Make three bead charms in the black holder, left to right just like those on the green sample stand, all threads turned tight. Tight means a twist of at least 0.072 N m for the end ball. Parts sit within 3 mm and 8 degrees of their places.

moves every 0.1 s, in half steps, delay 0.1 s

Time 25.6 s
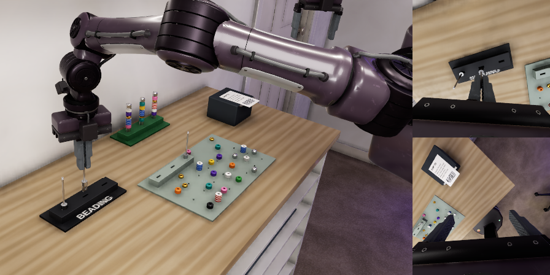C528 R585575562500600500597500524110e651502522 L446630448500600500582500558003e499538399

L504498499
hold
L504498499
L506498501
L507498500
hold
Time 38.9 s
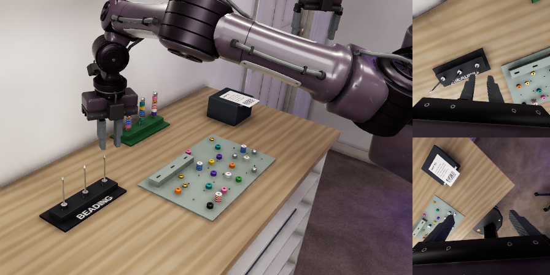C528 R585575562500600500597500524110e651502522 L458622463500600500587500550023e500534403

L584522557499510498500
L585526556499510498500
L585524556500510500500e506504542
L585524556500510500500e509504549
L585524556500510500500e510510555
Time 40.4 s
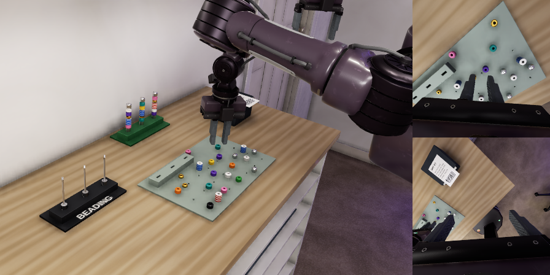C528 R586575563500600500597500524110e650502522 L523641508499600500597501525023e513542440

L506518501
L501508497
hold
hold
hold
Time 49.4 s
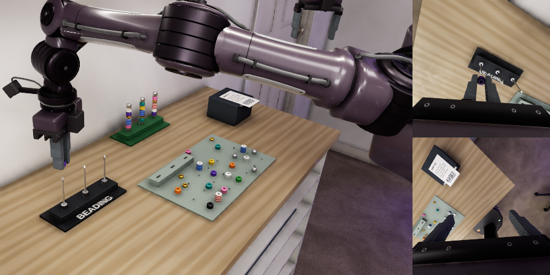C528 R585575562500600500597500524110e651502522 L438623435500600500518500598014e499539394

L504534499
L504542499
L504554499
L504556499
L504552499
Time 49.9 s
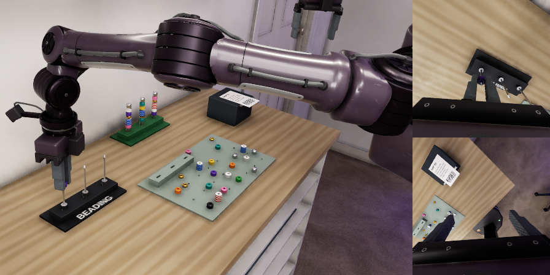C528 R585575562500600500597500524110e651502522 L438636435500600500518500598014e498545396

L504538499
L504524499
L503510498
hold
L504498499
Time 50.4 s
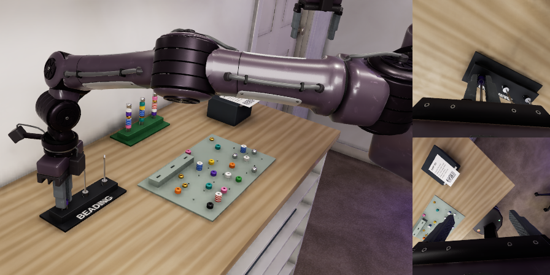C528 R585575562500600500597500524110e651502522 L438646435500600500518500598014e498550397

hold
L504498499500500500510
L504498499500500500508
hold
hold
hold
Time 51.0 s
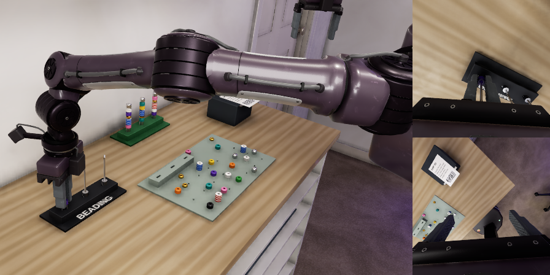C528 R585575562500600500597500524110e650502522 L438646435500600500518500598017e498550397

hold
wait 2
L503464498
L503430498
L507406500
L515404504500502500500
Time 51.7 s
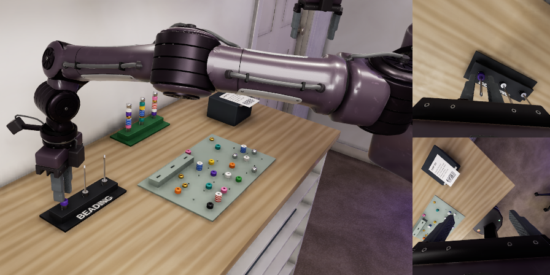C528 R585575562500600500597500524110e651502522 L438638435500600500518500598022e498547395

L542432520500510500500
L573470538500518500500
L589498547500520500500e502494482
L593510549499522498500e501498494
L594516551499522498500e499502503
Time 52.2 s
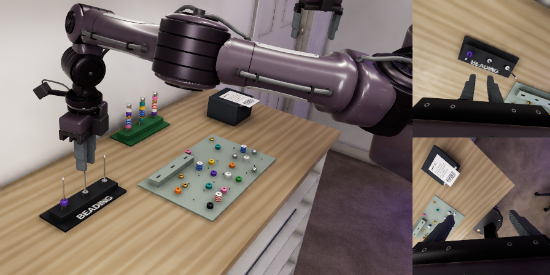C528 R585575562500600500597500524110e650502522 L451625442499600500529500596022e499540387

L593516549500522500500e498502508
L593516549500522500500e498500516
L594516551500522500500e497500528
L594516551500524500500e497500531
L594516551502524499500e497500538
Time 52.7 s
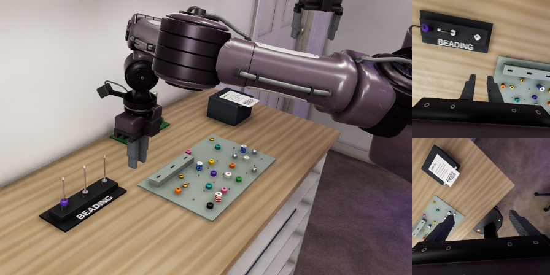C528 R585575562500600500597500524110e650502522 L476630456499600499549501587022e499541389

L591516550502522499500e498502547
L591518550500522500500e498502552
L593516549500522500500e501502559
L593516549502522499500e504502564
L591516550502522499500
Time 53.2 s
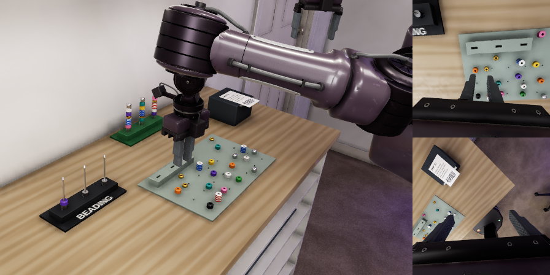C528 R585575562500600500597500524110e650502522 L501635470499600500567501574022e499541401

L590516548500522500500
L586516546500522500500
L578516542500520500500
L559518531502514499500e518504555
L539522519502508499500e513510542
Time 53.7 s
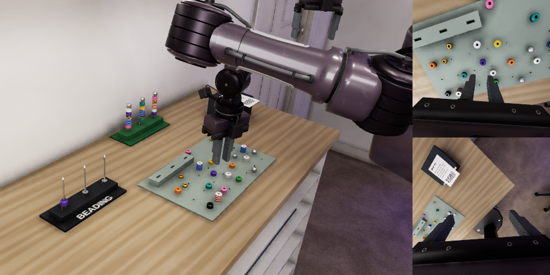C528 R585575563500600500597500524110e650502522 L525640484499600500581501559022e502543419

L520522508500504500500e507514524
L506518501
L501510497
hold
hold
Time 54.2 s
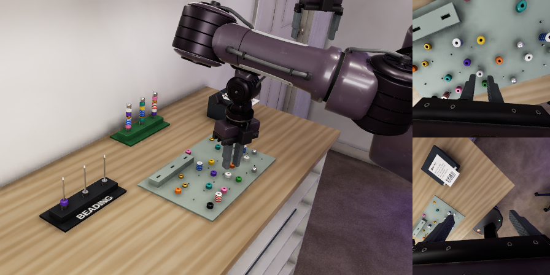C528 R585575563500600500597500524110e650502522 L530645487499600500583501556022e504545425

hold
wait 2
L499498498
L496498498
hold
hold
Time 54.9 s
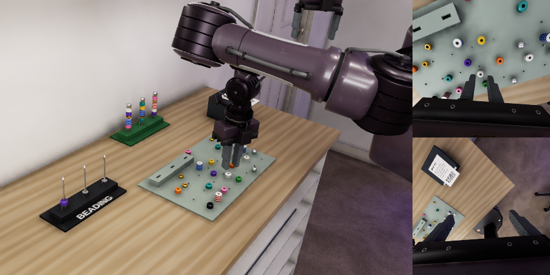C528 R585575563500600500597500524110e650502522 L530645486499600500583500556022e504545425

hold
L501520497
L501538497
L501536497
L500522500
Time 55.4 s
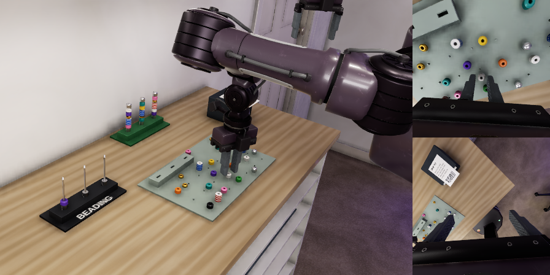C528 R585575562500600500597500524110e650502522 L530650486499600500583501556022e504547425

L502510499
hold
hold
hold
L502498499500500500477
hold
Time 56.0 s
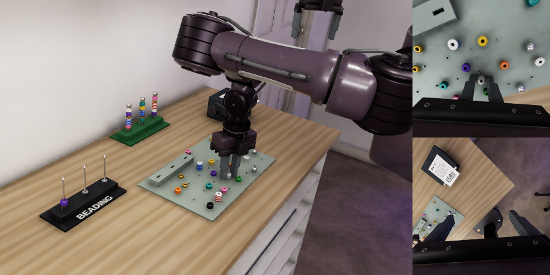C528 R585575562500600500597500524110e650502522 L530653486499600500583501556022e504549426

hold
hold
hold
hold
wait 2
L498470497
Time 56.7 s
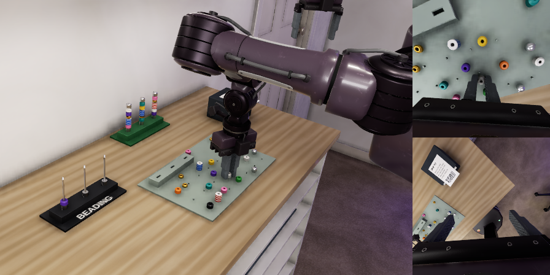C528 R585575562500600500597500524110e650502522 L530652486499600500583501556014e504549426

L489442491502498499500e496468483
L462440475500490500500
L435456459500484500500
L420468452500480500500
L414474449500478500500
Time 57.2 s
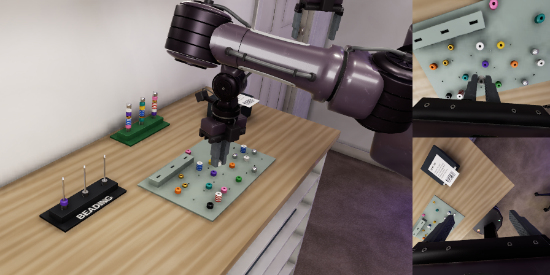C528 R586575562500600500597500524110e651502523 L519640480500600500578500563014e501543416

L412476448500478500500e492492438
L415476448500478500500e497490445
L416474450500478500500e498496451
L416476450498478501500e500498460
L416476450498478501500e501496466
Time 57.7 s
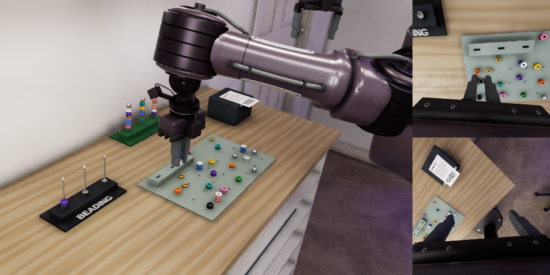C528 R585575562500600500597500524110e650502522 L495634467500600501563499578014e499541398

L416476450500478500500e502498470
L414476449500478500500e502500477
L416476450498478501500e502500484
L416474450499478503500e502496492
L417474452499480503500e502492499
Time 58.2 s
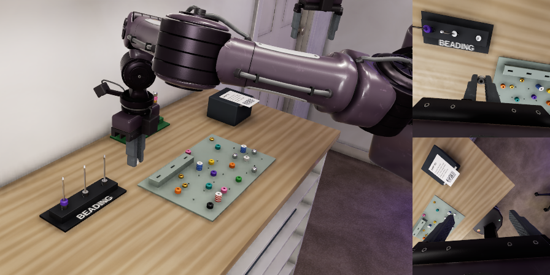C528 R585575562500600500597500524110e650502522 L470628453500600500545500589014e499541388

L416476450498478501500
L417476452500478500500
L420478452500480500500
L428478457498482501500
L443480466499484503500
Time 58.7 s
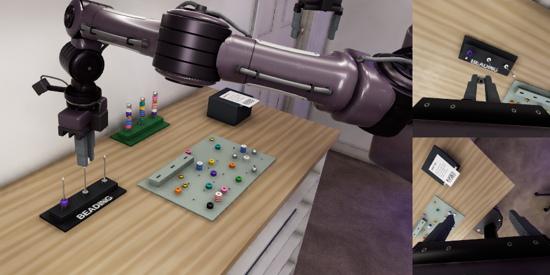C528 R585575562500600500597500524110e650502522 L446622440501600500526499597014e499540389

L459486474499488503500
L477498484
L493508493498498501500
L501506497500498500500
hold
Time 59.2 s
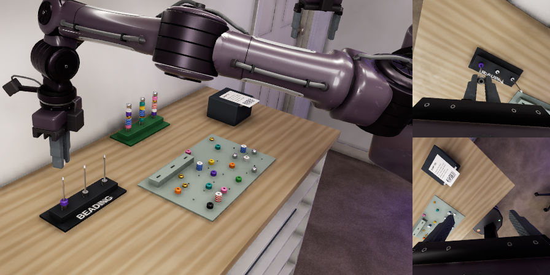C528 R585575562500600500597500524110e651502522 L438621435500600500519500598014e499540394

hold
L504498499
hold
L504508499
L506526498
L508536497
